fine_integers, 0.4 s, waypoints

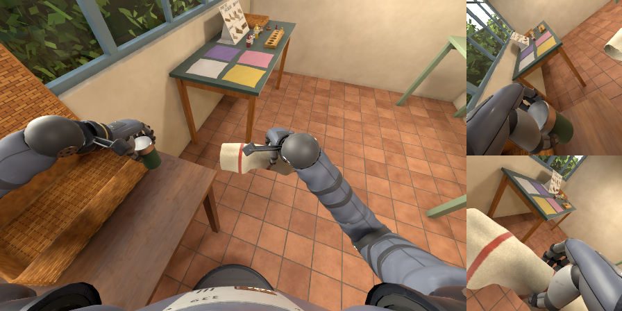R 493 -121 212, 18 -1 -98, 98 0 18, 52, tips 15 8 124, 21 75 126, 3 75 126, -13 72 121, -28 69 109. L 463 259 263, 14 -4 -99, -96 25 -14, 48, tips 14 -14 125, 20 -76 126, 4 -76 126, -13 -70 122, -27 -72 109. Base. Head 0 52. Camera 126 0 664, 62 0 -79, 0 -100 0
49331,-12130,21233,21232,21271,1811,5235,1543,774,12433,2084,7514,12568,350,7503,12576,-1256,7203,12131,-2804,6885,10948,46304,25880,26329,-18592,24177,-1715,4772,1426,-1367,12463,2000,-7634,12580,408,-7646,12551,-1257,-6982,12183,-2745,-7178,10935,0,0,0,10,9070

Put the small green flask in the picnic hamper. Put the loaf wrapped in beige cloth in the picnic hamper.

49310,-12134,21293,21229,21268,1812,3775,1573,2852,12236,2045,6164,12294,382,6743,12377,-1243,7038,12097,-2791,6912,10945,46272,25889,26427,-18589,24172,-1714,3294,1500,-3260,12169,1923,-6612,12438,491,-6894,12361,-1259,-6974,12185,-2731,-7188,10934,278,7,503,8,9070
